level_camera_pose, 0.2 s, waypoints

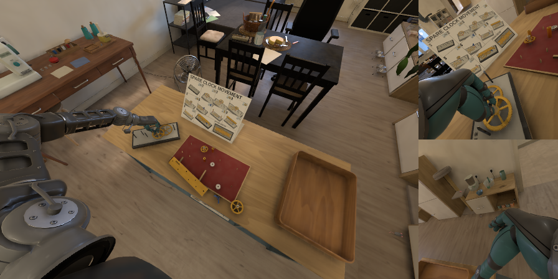R 503 495 -317, 26 57 78, 83 29 -49, 96, tips 15 -12 123, 21 106 124, 4 106 125, -13 107 122. L -332 715 499, 10 100 1, -86 9 -50, 0, tips 14 -39 124, 25 -55 126, 6 -51 124, -10 -43 56. Base. Head 36 59. Camera 788, 0 85 52, 100 0 0
R626624171526557578583529451096t500500500i500500500m500500500r500500500 L417679375510600501414509450000t500500500i500500500m500500500r500500500 B500500500 E500500

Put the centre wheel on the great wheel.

L417679375510600501414509449000t502491497i497511496m500499501r500501501
